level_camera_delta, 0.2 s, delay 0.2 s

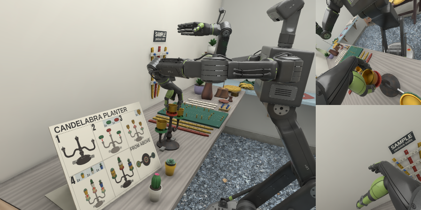R 156 -25 1388, -80 23 -56, -60 -13 79, 96, tips 15 -12 123, 21 106 124, 4 106 125, -13 107 122, -28 104 102. L 103 346 1107, 0 100 1, -85 1 -53, 39, tips 13 -17 124, 24 -71 125, 7 -71 126, -11 -43 56, -22 -42 51. Base. Camera 545, 3 29 96, 100 -9 0

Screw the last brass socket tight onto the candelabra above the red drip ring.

R501500500500500500500 L502500498499534499485t505474494i498513497m500514495r500500500l500500500 B500500500
